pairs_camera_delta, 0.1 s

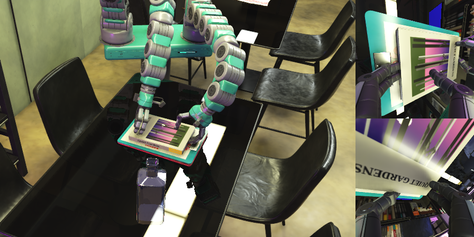R -163 34 1596, -28 94 20, 24 27 -93, 58, tips 0 -38 145, 12 38 147, -12 37 147. L 28 58 1568, -54 62 57, -76 -65 -3, 58, tips 0 39 145, 12 -36 147, -12 -36 147. Camera 1065, 6 -79 -62

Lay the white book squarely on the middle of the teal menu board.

R: position x=+6 y=+0 z=+1 rotation rx=-0.3 ry=+1.4 rz=-0.2 grip=-15 thumb thumb_x=+0 thumb_y=+9 thumb_z=-2 index index_x=+0 index_y=+5 index_z=+0 middle middle_x=+0 middle_y=+6 middle_z=+0 | L: position x=-6 y=+3 z=+2 rotation rx=+0.2 ry=-0.3 rz=+1.1 grip=-14 thumb thumb_x=+0 thumb_y=+5 thumb_z=+0 index index_x=+0 index_y=+11 index_z=-2 middle middle_x=+0 middle_y=+11 middle_z=-3
